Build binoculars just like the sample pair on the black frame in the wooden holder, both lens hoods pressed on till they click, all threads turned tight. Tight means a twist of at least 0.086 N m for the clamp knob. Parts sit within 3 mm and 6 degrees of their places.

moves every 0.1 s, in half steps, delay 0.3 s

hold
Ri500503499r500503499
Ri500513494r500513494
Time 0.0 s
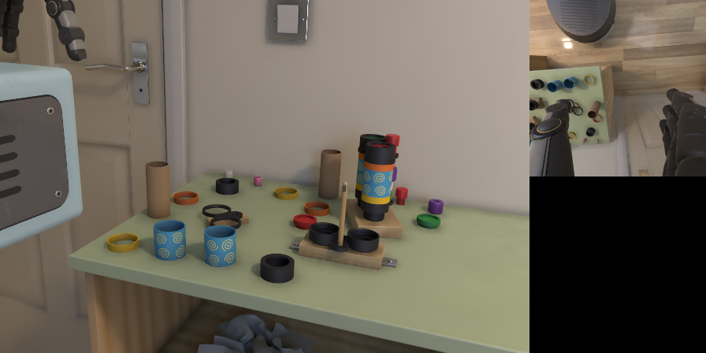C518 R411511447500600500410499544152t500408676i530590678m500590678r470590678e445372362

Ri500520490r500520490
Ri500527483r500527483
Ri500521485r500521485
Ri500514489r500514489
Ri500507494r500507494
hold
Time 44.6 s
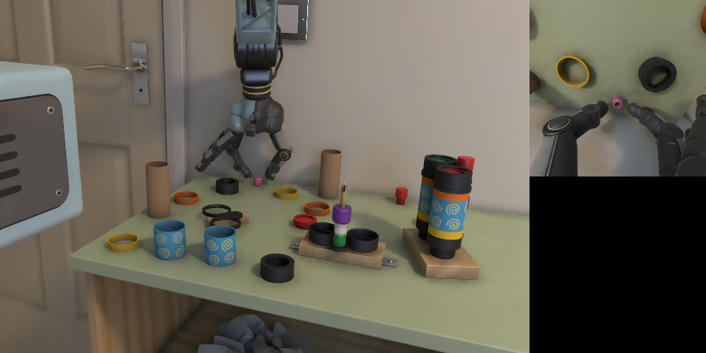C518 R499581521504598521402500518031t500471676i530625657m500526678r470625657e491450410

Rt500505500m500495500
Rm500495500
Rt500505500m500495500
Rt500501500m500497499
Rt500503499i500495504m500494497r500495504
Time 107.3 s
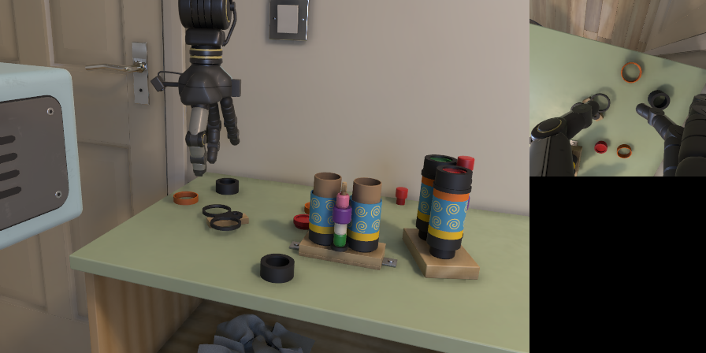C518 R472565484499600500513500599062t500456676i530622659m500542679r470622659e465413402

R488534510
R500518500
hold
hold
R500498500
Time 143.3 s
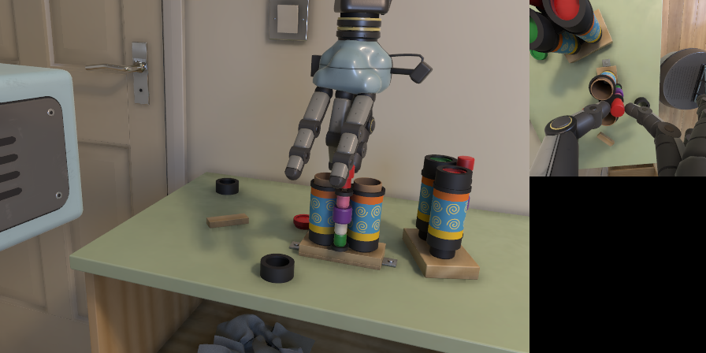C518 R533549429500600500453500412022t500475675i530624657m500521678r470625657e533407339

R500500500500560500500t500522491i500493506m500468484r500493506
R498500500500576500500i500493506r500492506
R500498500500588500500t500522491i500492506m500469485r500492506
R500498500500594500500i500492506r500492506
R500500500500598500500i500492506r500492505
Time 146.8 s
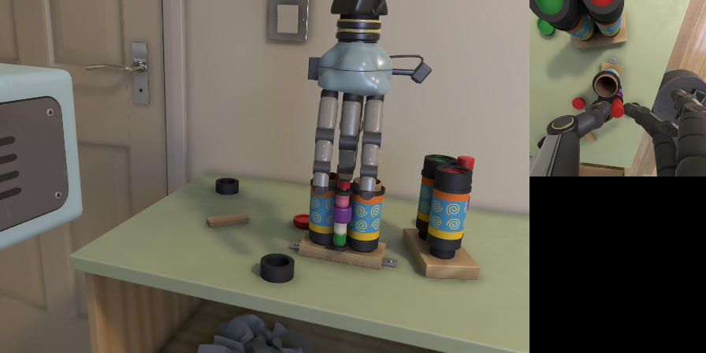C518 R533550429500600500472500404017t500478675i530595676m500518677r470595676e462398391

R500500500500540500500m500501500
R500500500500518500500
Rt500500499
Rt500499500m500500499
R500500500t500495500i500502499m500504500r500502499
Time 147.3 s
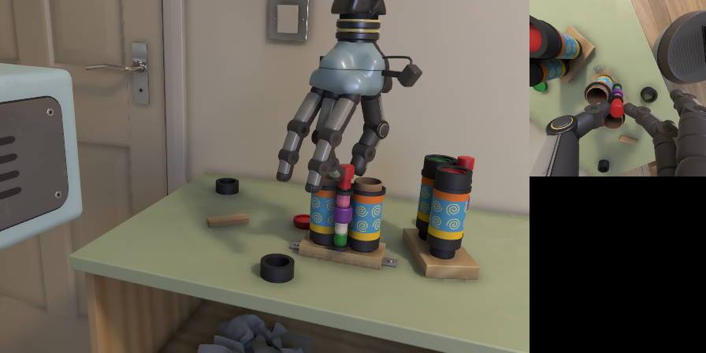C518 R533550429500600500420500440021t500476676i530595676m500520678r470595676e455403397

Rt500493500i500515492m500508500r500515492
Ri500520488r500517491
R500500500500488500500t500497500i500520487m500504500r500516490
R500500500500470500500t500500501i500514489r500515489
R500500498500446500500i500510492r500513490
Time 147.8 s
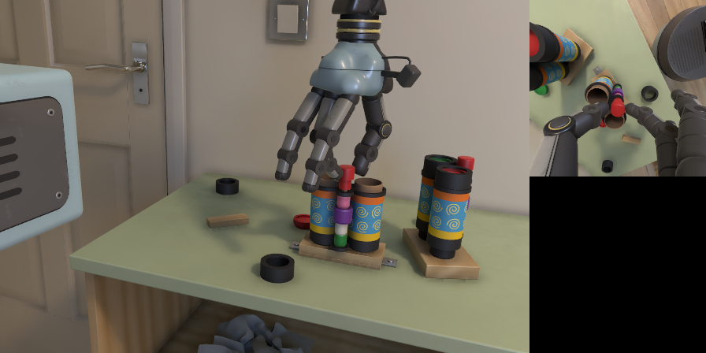C518 R533550429500600500419500441032t500471675i530604672m500526678r470603672e454403397

R500500498500428502500i500506495
R502498500500414502500i500504497
R502496500500404502500
R500488500500398500500r500501499
R500474500502396500500
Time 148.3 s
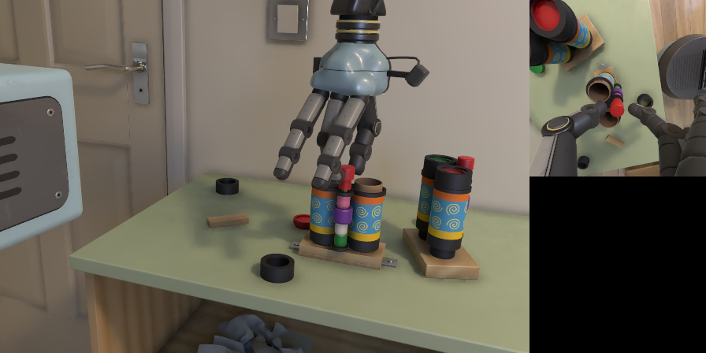C518 R533550428500600500445500416035t500469676i530623659m500528678r470623659e458400394

R498468500500394502500
R500468498500392502500e538466449
R500476500500394502500e541472453
R500486500500396502500
R500496500500398502500
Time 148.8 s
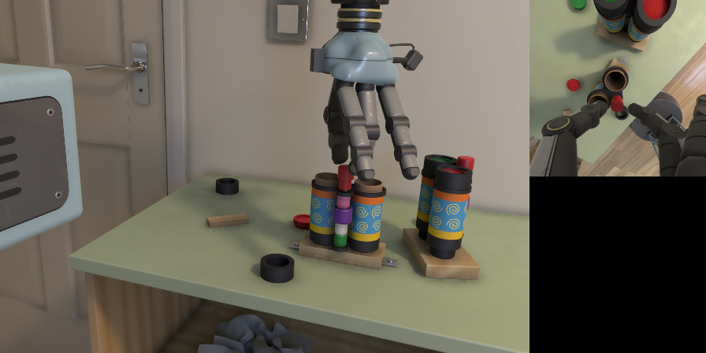C518 R533546428500600500534500406035t500470676i530625657m500528678r470624657e468392385

R500500500500396500500
R500500498500394500500
R500500500500394502500
R500500500500394502500
R502500500500394502500
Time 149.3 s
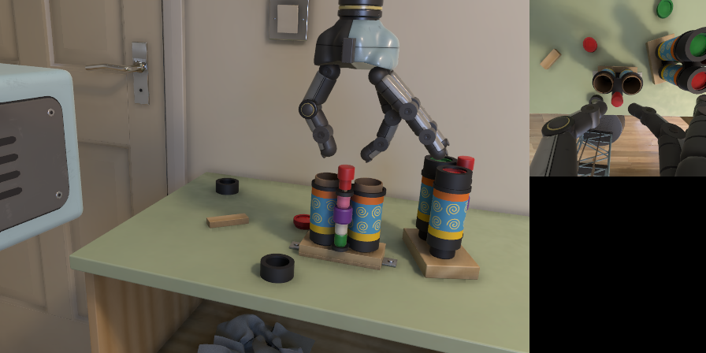C518 R533543429500600500597500475035t500470676i530625657m500528678r470624657e478388375

R500502498500394502500
R500512500500394502500
R500526500500392502500
R500534500500392502500
R500532500500394502500
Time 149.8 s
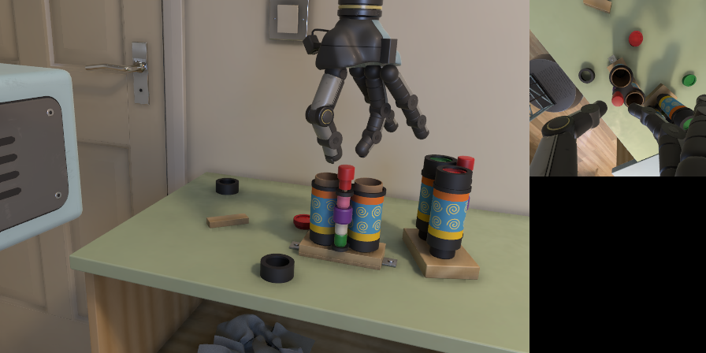C518 R533542428500600500575500567035t500470676i530625657m500528678r470624657e489387367

R500522500502394502500
R500510500502394500500
R500502500502394500500
R500500500500394500500e549514462
R500500498500394502500
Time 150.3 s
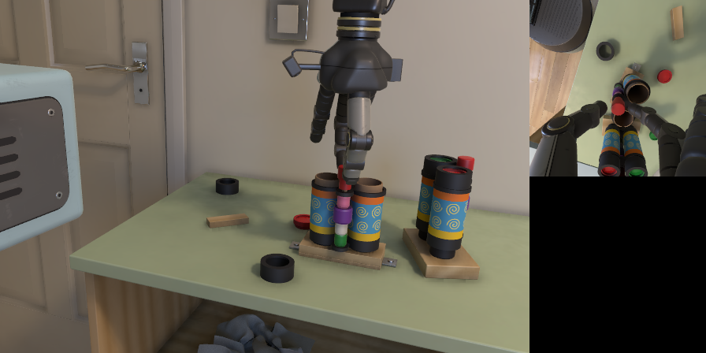C518 R533550429500600500485500599035t500470676i530625657m500528678r470624657e502392362

R502500498500396502500
R500500500500398500500
R500500502500398500500
R500500500500398500500
R500500498500400502500
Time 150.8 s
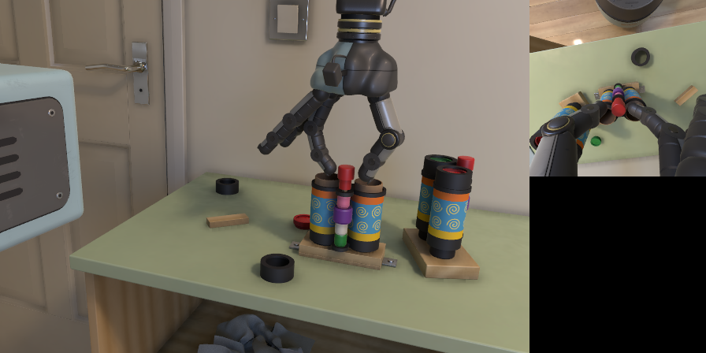C518 R533550428500600500410500543035t500470676i530625657m500528678r470624657e515396353

R500500500500402502500
R500500500500406500500
R500500500500412500500
R498500502500424500500
R500500500500440500500
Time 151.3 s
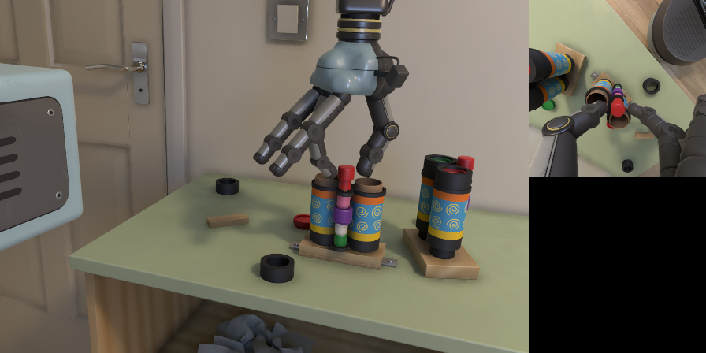C518 R533550428500600500411500454035t500470676i530625657m500528678r470624657e525401345

R500500500500462500500
R500500498500484500500
hold
hold
R498500502500504500500t500503499m500498500
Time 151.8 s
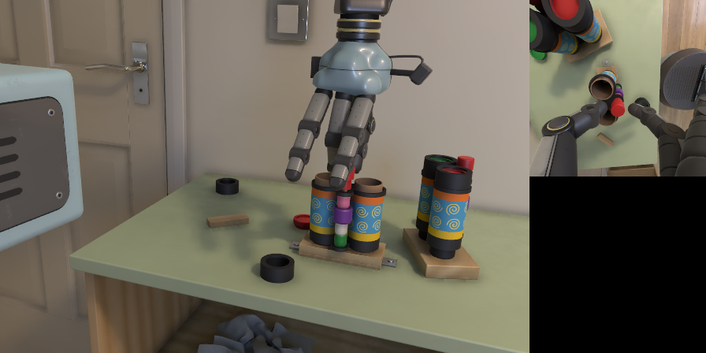C518 R533550428500600500455500411035t500470676i530625657m500528678r470624657e532406340

R498500502500506500500t500506499m500496500
R498500502500508500500t500506500m500496500
R500500500500508500500m500496500
R500500498500508500500t500504500m500496500
R502500498500510500500t500505500m500496500e504502496
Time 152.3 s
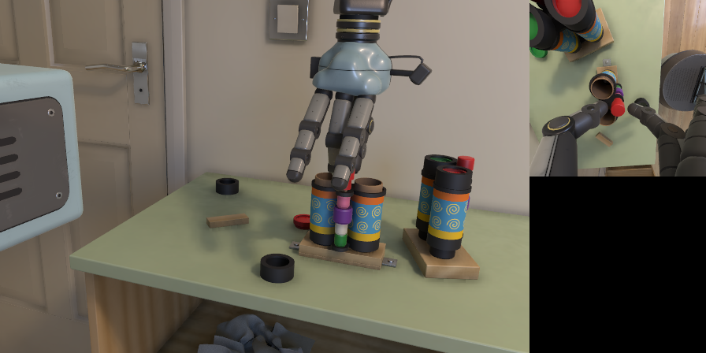C518 R533550429500600500455500411031t500472676i530625657m500526678r470624657e532406341

R500500500500524500500t500505500m500496500e498498500
R500500500500540500500t500504499m500494498
R500500500500560500500t500511495i500497503m500481492r500494505
R500500500500576500500t500519491i500493506m500469485r500493506
R500500500500590500500t500521490i500492506m500467484r500492506
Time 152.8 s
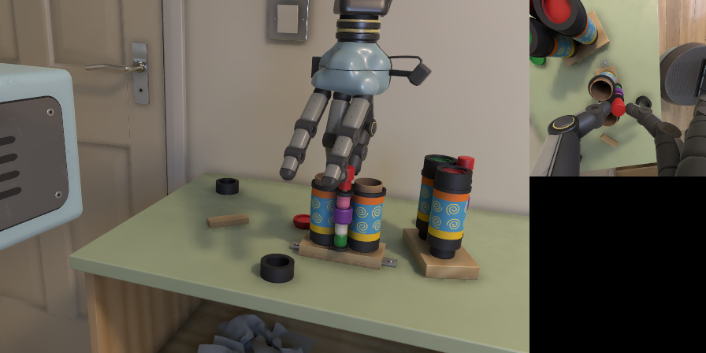C518 R533550429500600500445500417021t500478676i530625657m500522678r470624657e531406341

R500498500500598500500t500521491i500492506r500492506
R500498500500600500500i500492506m500467485r500492506
R500498500500600498500i500492505r500492505
R500500500500602498500i500492505r500492505
R498498500500602500500i500492505r500492505
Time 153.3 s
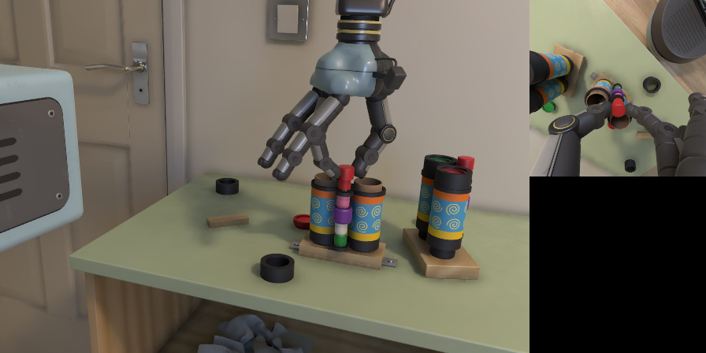C518 R533550429500600500404500474018t500479675i530616664m500521677r470616664e523400347

R500498500500602500500i500492505r500492505
R500500498498604500500i500492505r500492504
R498500500498604498500i500494503r500492504
R500498500500604498500
R500498500500606498500
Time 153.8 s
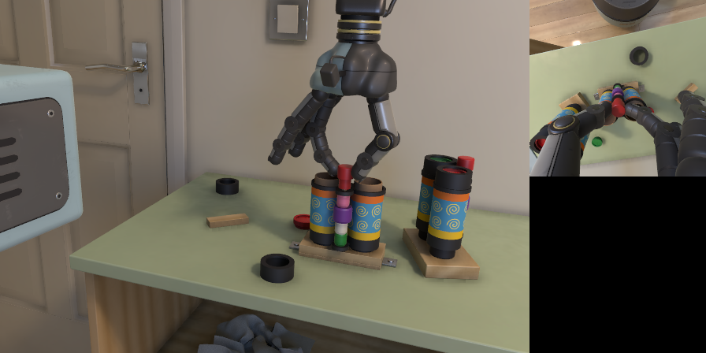C518 R533550429500600501421499562018t500479675i530604672m500520677r470603672e512395355

R500500498500606500500i500497501r500498501
R500500500498606500500
R500500498498608500500
R500500500500610498500
R500500500500612498500
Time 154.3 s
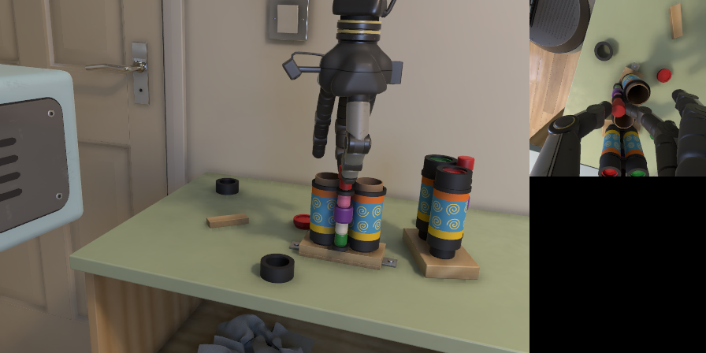C518 R533550429500600501507499600018t500479675i530597675m500520677r470596676e500392364

R500500500498612500500e459500531
R498500500498610500500
R500500498500610498500
R498500500500608498500
R500500500500606500500
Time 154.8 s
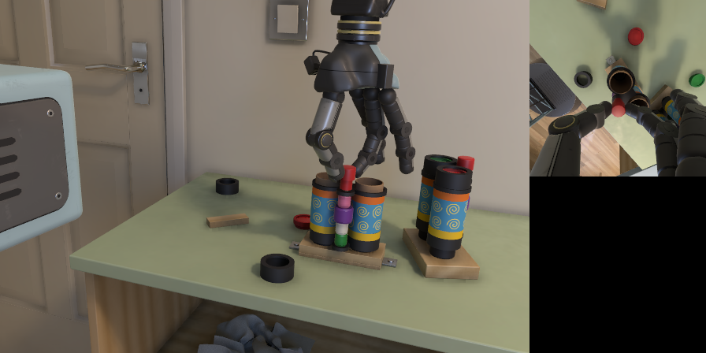C518 R533550429500600500588500547018t500479675i530595676m500520677r470595676e489391372

R500500500500606500500
R500498500498606500500
R498500500498606498500
R500500500500606498500
R500498500500604498500
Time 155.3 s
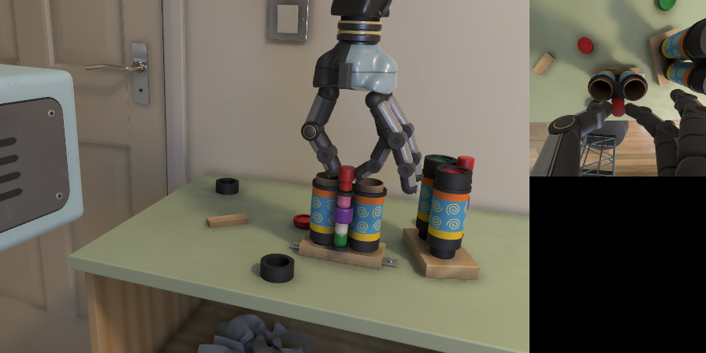C518 R533550429500600501588501452018t500479675i530595676m500520677r470595676e477392380

R500498500500602500500
R500500500500600500500
R500500500500600498500
R500500498498598498500
R500500500500592500500e467520525
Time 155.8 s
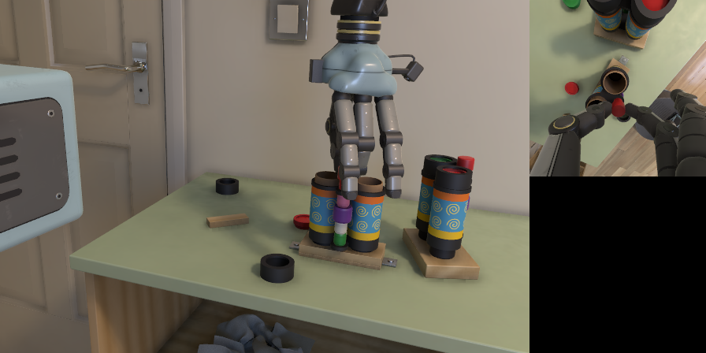C518 R533550429500600500510500401018t500479675i530595676m500520677r470595676e466397389

R500500500500580500500t500512496m500481493
R502500500500562500500t500501500m500498500
R498500500500542498500t500499500m500501500
R500500500500520498500
Rt500500499m500500499
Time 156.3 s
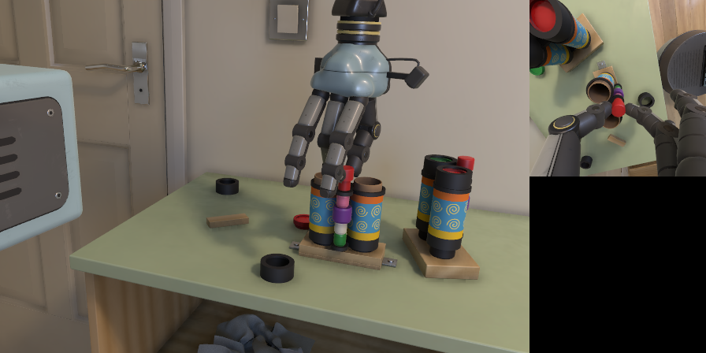C518 R533551429500600500432500427018t500479675i530595676m500521677r470595676e456402396

Rt500499499m500500499
Rt500496500m500504500
Rt500493500i500514492m500506500r500514492
Rt500493500i500517491r500519489
R500500500500488500500t500496500i500516490m500502500r500520488
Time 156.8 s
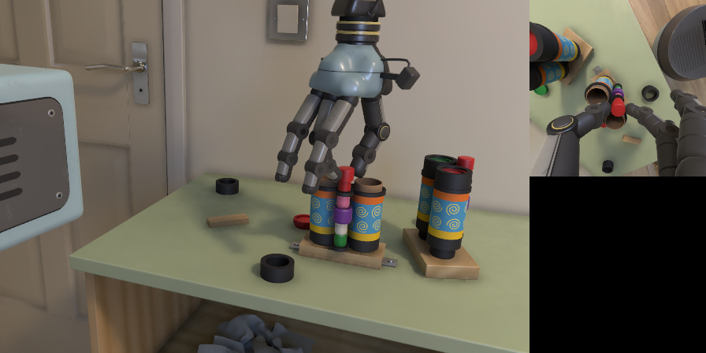C518 R533551429500600500419500441023t500476675i530595676m500523677r470595676e453404398

R500500498500468500500i500515490r500516489
R500500498500446502500i500513490m500500501r500511492
R500500500500428502500r500507494
R500498500500414500500i500504497
R500494500500404500500i500504496r500502498
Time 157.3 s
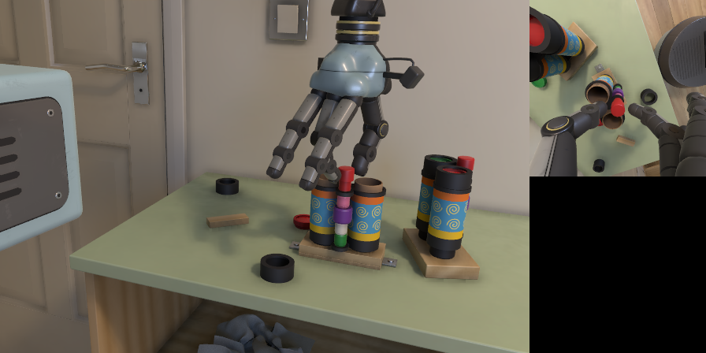C518 R533551429500600500429500430035t500470675i530618663m500528677r470619662e455403397

R500488500500398502500i500503497r500504496
R502476500500396502500
R500470500500394500500
R498468500500394500500
R500476500500394502500
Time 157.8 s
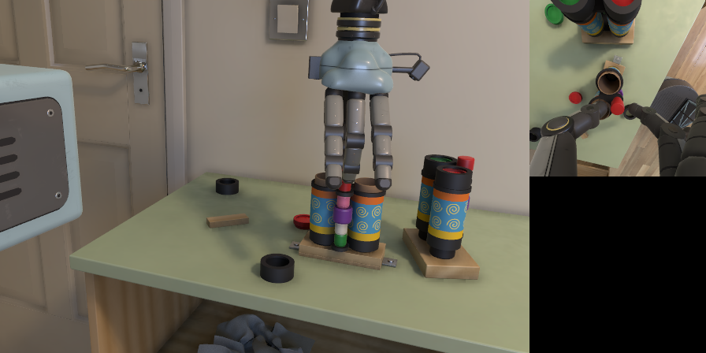C518 R533549429500600500505500400035t500470675i530624657m500528678r470622660e464397390

R502486500500396502500
R502494500500396502500
R498500500500396502500
R498500500500394502500
R500500498500394502500
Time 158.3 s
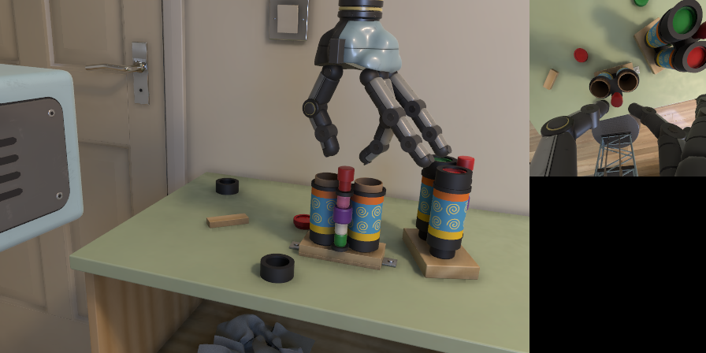C518 R533543429500600500586500448035t500470675i530624657m500528678r470622660e473389379

R500500498502394502500
R500502500502394502500
R502502500500394500500
R500512500500394500500
R500526500500392502500
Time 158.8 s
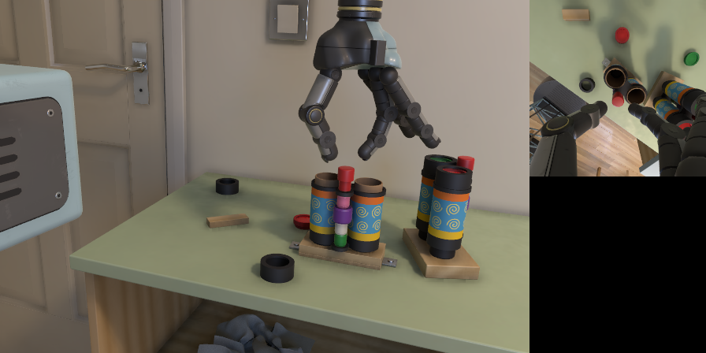C518 R533543429500600500591500542035t500470675i530624657m500528678r470622660e483387371

R500534498500392502500
R502532500500394502500
R498522500500394500500
R500510500500394500500
R500500500502394502500
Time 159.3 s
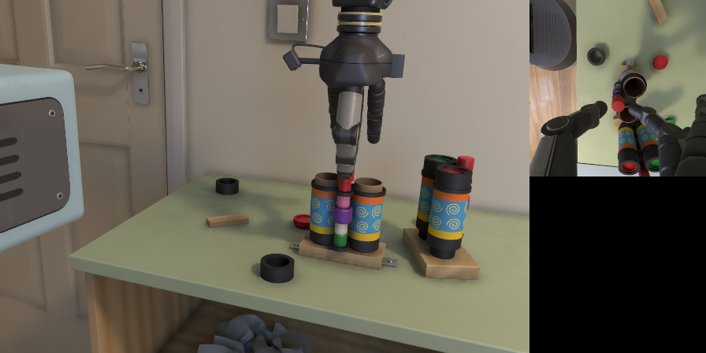C518 R533548429500600500515500599035t500470675i530624657m500528678r470622660e496390365

R500500498500394502500e553514460
R502500498500394502500
R500500500500396500500
R500500502502398500500
R498500500500398502500
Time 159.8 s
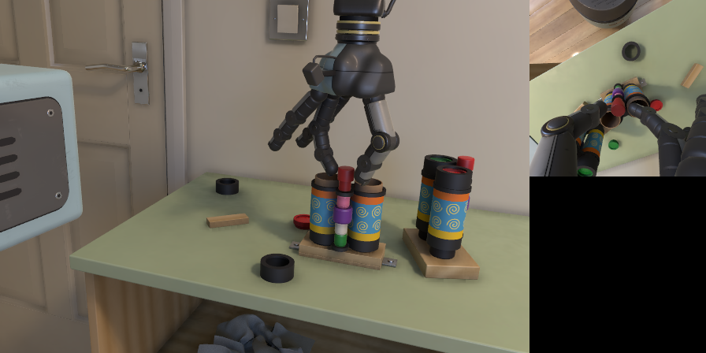C518 R533550428500600500426500567035t500470675i530624657m500528678r470622660e508394358

R502500500500398502500
R502500500500400500500
R500500500500402500500
R498500500500406500500
R500500500500412502500
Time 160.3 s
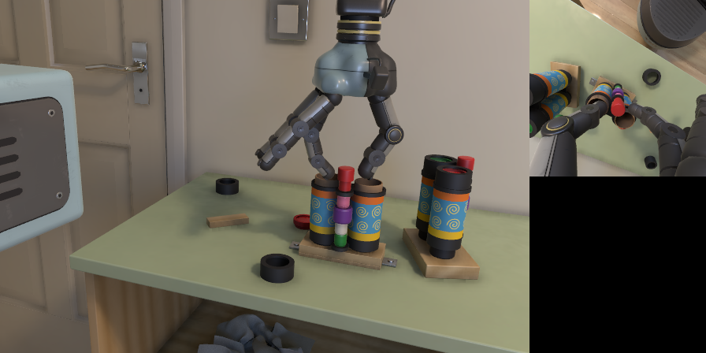C518 R533550429500600500402500479035t500470675i530624657m500528678r470622660e520398349

R500500500500424502500
R500500500502440500500
R500500500502462500500
R498500500500484500500
hold
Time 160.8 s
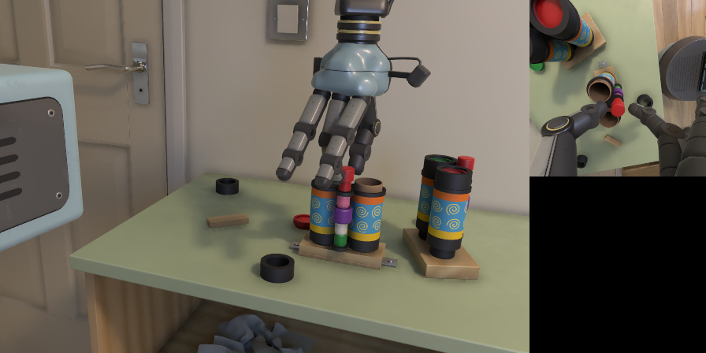C518 R533550429500600500446500416035t500470675i530624657m500528678r470622660e529405342

hold
Rm500499500r500503497
R500500500500504500500t500503501m500496500
R500500502500506500500t500504501m500494500
R500500502500508500500t500504500m500494500
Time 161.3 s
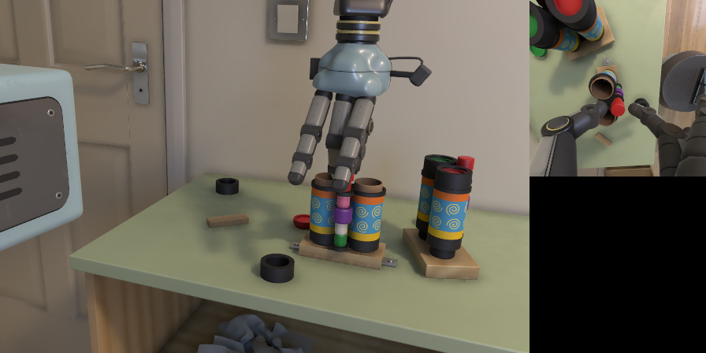C518 R533550429500600500456500410035t500470675i530624657m500528678r470622660e531406341

R500500500500508500500t500506500m500494500
R500500500500506500500t500506500m500494500
R498500500500508500500t500505500m500494500
R500500500500522500500t500504498m500493497r500503497
R500500500500540500500t500512495i500495505m500480491r500500499
